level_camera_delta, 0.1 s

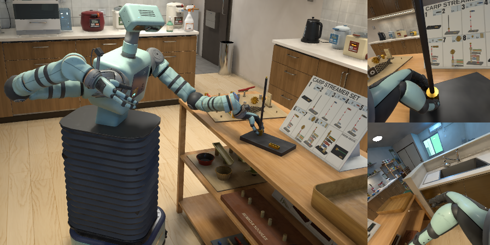R -150 389 1128, 85 39 35, 28 21 -94, 81, tips 13 -10 103, 18 89 104, 3 90 105. L 368 693 1566, 47 81 -37, -62 0 -78, 19, tips 13 -23 104, 20 -54 105, 5 -55 104. Base. Camera 732, 1 39 92, 100 -3 0

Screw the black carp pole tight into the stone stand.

R500500500500500500500 L501500501500527500485t501484495i499510497m500508498 B500500500
